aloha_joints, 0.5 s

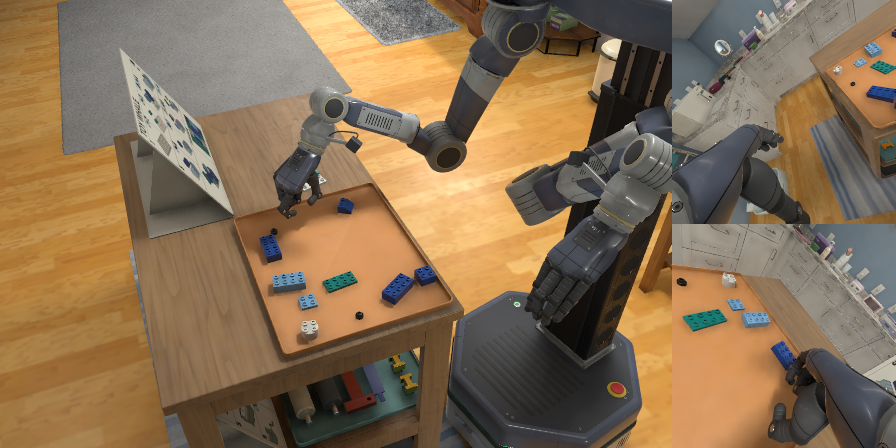R joints 23 29 -4 89 19 -86 -26, 546 -308 54, -3 -1 -100, 98 19 -3, 20, tips 17 22 107, 17 71 108, 7 44 74, -10 40 66, -21 39 59. L joints -44 49 65 135 -31 -116 -51, 382 238 180, 0 0 -100, -100 0 0, 96, tips 15 12 123, 21 -106 124, 4 -106 125, -13 -107 122, -28 -104 102. Torso joints 539. Camera 1009 638 920, -38 -65 -65, -84 53 -5
[-0.766, 0.861, 1.143, 2.362, -0.541, -2.017, -0.891, 1.00, 0.015, 0.012, 0.123, 0.021, -0.106, 0.124, 0.004, -0.106, 0.125, -0.013, -0.107, 0.122, -0.028, -0.104, 0.102, 0.405, 0.511, -0.075, 1.547, 0.328, -1.502, -0.453, 0.21, 0.017, 0.022, 0.107, 0.017, 0.071, 0.108, 0.007, 0.044, 0.074, -0.010, 0.040, 0.066, -0.021, 0.039, 0.059, 0.539]

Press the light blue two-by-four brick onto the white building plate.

[-0.766, 0.861, 1.143, 2.363, -0.541, -2.018, -0.892, 1.00, 0.015, 0.012, 0.123, 0.021, -0.106, 0.124, 0.004, -0.106, 0.125, -0.013, -0.107, 0.122, -0.028, -0.104, 0.102, 0.214, 0.689, -0.144, 1.288, 0.325, -1.371, -0.356, 0.21, 0.017, 0.022, 0.106, 0.017, 0.071, 0.108, 0.007, 0.044, 0.073, -0.010, 0.040, 0.065, -0.021, 0.039, 0.059, 0.539]
